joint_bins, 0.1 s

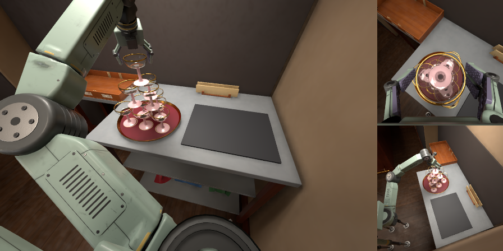R joints -81 112 64 73 95 95 -37, 716 426 315, 39 34 -86, 66 -75 0, 102. Torso joints 575. Camera 234 27 508, 68 24 -69, 33 -94 0

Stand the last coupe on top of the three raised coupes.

128 130 127 126 127 129 129 216 128
